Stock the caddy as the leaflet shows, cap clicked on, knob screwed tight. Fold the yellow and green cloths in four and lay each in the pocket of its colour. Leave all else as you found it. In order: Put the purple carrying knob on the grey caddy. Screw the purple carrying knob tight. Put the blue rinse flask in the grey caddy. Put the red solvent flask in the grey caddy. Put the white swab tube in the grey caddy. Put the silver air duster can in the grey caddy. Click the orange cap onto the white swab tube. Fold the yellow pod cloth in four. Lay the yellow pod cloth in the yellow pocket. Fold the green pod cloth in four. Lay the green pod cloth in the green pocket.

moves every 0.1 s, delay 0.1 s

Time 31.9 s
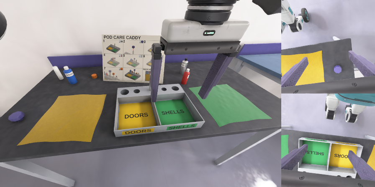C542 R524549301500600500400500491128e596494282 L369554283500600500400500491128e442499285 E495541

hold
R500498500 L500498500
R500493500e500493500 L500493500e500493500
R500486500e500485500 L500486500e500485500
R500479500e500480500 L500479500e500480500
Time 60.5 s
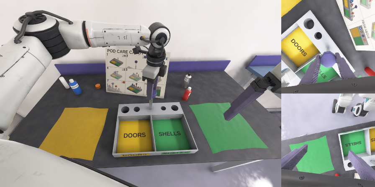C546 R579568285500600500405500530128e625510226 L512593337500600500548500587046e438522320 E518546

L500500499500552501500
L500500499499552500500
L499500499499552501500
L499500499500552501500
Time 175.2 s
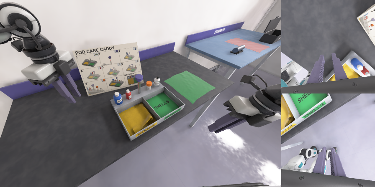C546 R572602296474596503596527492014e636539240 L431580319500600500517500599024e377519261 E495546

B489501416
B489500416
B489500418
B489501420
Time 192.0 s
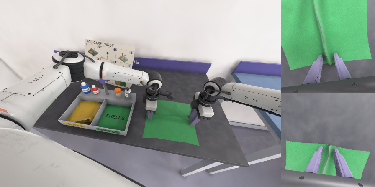C546 R572634324501600500484500401034e603539262 L512634332500600500485500401034e440546325 E522546

R501504500500500500490 L499503501500500500490
R501504500500500500490 L499503500500500500490
L500503500500500500490
R501504500500500500497 L500503500500500500490
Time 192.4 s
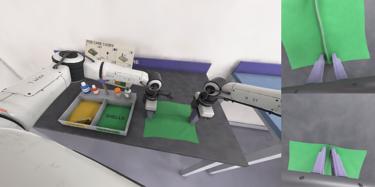C546 R572634324501600500484500401015e603539262 L512634332500600500485500401019e440546325 E522546

L500503501500500500492
hold
hold
R501503499 L499503500500500500503
R501501499 L499501500
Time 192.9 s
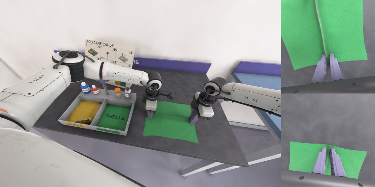C546 R572634324501600501484501401013e603539262 L512634332500600500485500401011e440546325 E522546

R501500500499500500493 L499500500500500500494
R501500500500500500494 L500500500500500500493
R500500500500500500494 L500500501500500500493
L500500501500500500493
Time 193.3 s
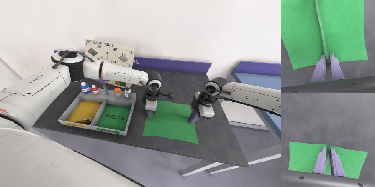C546 R572634324501600500485500401012e604539261 L512634332501600500485500401011e440546325 E522546

R500501500500500500495 L500500500500500500495
hold
hold
hold
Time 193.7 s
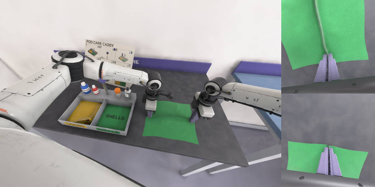C546 R572634324501600500485500401002e604539261 L512634332500600500485500401002e440546325 E522546

R500500500
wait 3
R502493509502500500500 L501493509502500500500
R503485519505500499500 L503485519505500500500
R504477530508500499500 L505477530508500499500
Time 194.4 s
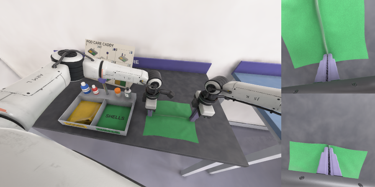C546 R572632326501600502484502401002e603539261 L512632335501600503485503401002e440545325 E522546

R505471538510500499500 L506472537510500498500
R506467542511499498500 L506468542511500498500
R506467543512499498500 L506466543511500499500
R507466543512500498500 L507466543511500499500
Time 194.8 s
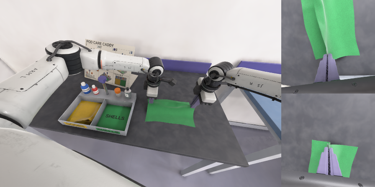C546 R574619343503599517485517403002e601535264 L515619351503598517485517403002e440539325 E522546

R507466543512500498500 L507466543512500498500
R507466543512500498500 L506466544512500498500
R506466543512500498500 L506466543512500498500
R506468540511500499500 L506468539511500498500
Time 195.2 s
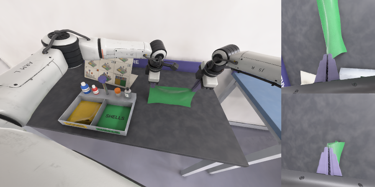C546 R577604362505594534486534407002e596531267 L517604370505594533486534407002e443532325 E522546

R506473534510500499500 L506473534510500499500
R503485520508500499500 L503486519508500499500
R501499504505500499500 L501499503505500499500
R499513487502500499500 L498513487e494501501
